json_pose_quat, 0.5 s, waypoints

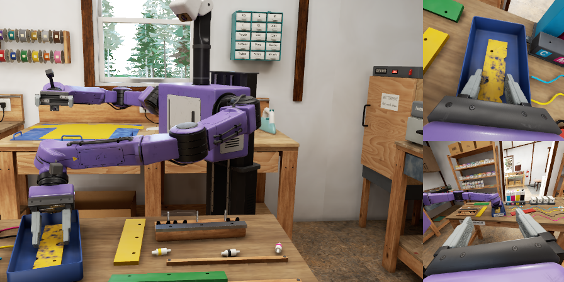R 482 -267 274, 32 95 -7, 95 -31 5, 94. L 673 259 27, 26 62 -74, 92 -39 0, 51. Camera 906 1073 413, -63 -75 -20, -76 64 2
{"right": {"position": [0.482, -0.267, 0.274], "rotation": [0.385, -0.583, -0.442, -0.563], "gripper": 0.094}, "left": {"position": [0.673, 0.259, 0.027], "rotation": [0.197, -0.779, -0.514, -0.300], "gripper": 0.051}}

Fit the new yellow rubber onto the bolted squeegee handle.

{"right": {"position": [0.481, -0.267, 0.274], "rotation": [0.385, -0.583, -0.441, -0.563]}, "left": {"position": [0.671, 0.255, 0.039], "gripper": 0.064}}
